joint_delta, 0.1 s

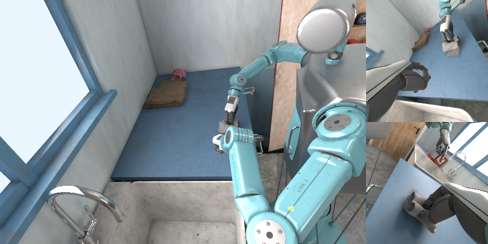R joints 58 66 -75 115 98 -39 -42, 400 -184 897, 5 16 -99, 26 95 16, 3, tips 15 33 125, 22 51 126, 4 52 125. L joints 65 60 -68 140 54 -63 35, 383 136 990, 5 -5 -100, -71 70 -7, 0, tips 33 -78 95, 29 -110 121, 5 -40 64. Torso joints 326. Base. Camera 248 707 1634, 34 -72 -61, -94 -30 -17

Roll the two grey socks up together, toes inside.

R554465484512420414599497t506544478i496472484m501485492 L500500500500501501500500t500499500i500500500m500501501 B500500500
